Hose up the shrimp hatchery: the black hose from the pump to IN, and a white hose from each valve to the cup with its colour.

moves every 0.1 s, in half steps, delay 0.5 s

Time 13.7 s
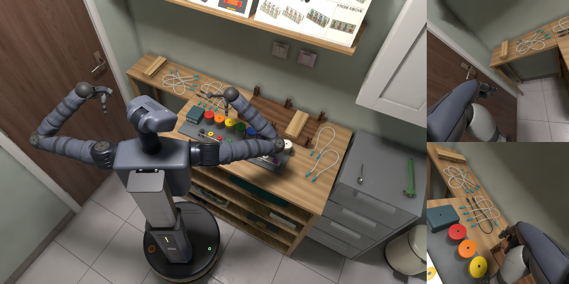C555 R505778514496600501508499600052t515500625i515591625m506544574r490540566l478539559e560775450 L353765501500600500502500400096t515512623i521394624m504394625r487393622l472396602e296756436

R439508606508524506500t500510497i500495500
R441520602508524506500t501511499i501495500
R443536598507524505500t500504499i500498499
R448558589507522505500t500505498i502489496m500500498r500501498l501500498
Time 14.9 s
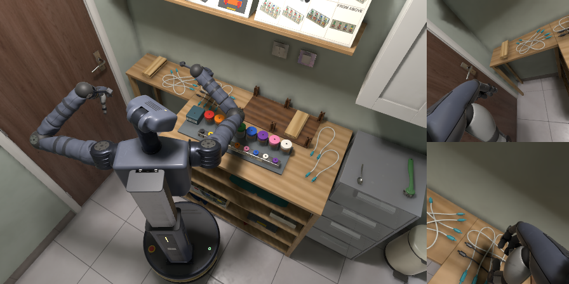C555 R472794571489598515551493586011t518528606i518564607m506543574r490540566l479539559e516780488 L353765501500600500502500400096t515512623i521394624m504394625r487393622l472396602e296756436

R498550504
R501528502t500499500
hold
hold
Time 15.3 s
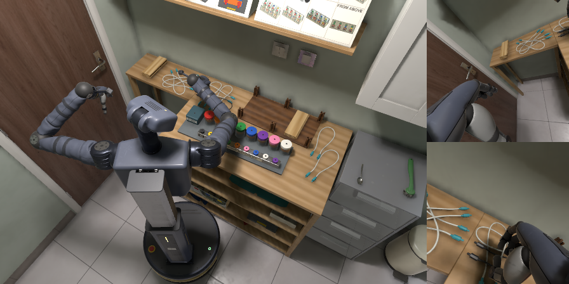C555 R468818578489598518556491582009t518530606i518565608m506543574r490540566l479539560e509789487 L353765501500600500502500400096t515512623i521394624m504394625r487393622l472396602e296756436

hold
R497516505507498499500
R493532511514496499500
R493546513516494497500
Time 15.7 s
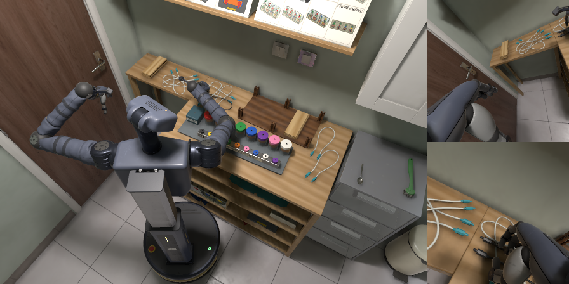C555 R467825579489598518557491582010t518529606i518565608m506543574r490541566l479539560e508791486 L353765501500600500502500400096t515512623i521394624m504394625r487393622l472396602e296756436

R493548516516494497500e497516490
R493542511
R494528505503498500500
R493514495495498504500
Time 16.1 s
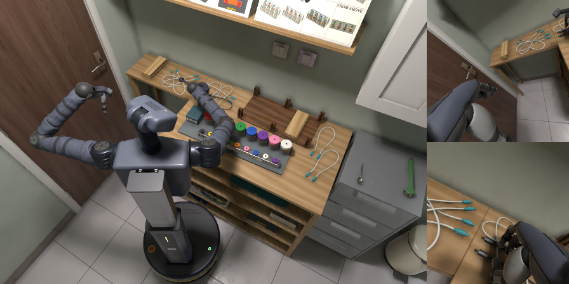C555 R466828580489597523555487582010t518529606i518565608m506543574r490541566l479539560e508794485 L353765501500600500502500400096t515512623i521394624m504394625r487393622l472396602e296756436

R493506488491500508500
R490502485488500510500
R490504485488500507500
R492502491493500504500
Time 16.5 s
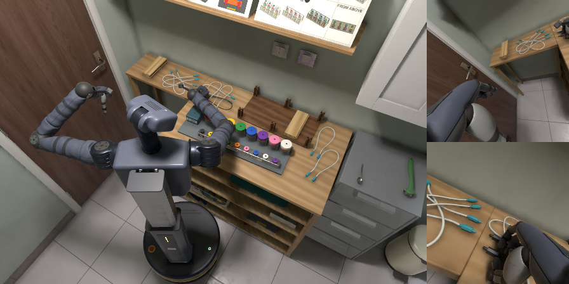C555 R465836583489595529553481583010t518529606i518565608m506543574r490541566l479539560e506796483 L353765501500600500502500400096t515512623i521394624m504394625r487393622l472396602e296756436

hold
hold
Rt500499501
R503500500t500503501i501496500
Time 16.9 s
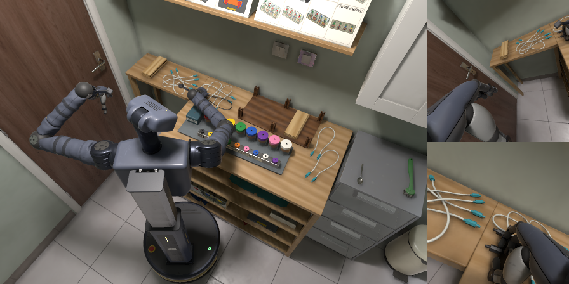C555 R463837580483596521553491584010t518529606i518565608m506543574r490541566l479539560e506796483 L353765501500600500502500400096t515512623i521394624m504394625r487393622l472396602e296756436

R506500501t500504501i501495500
R510502502t500504500i501495500
R510502502t500503500i500495500
Ri500495500
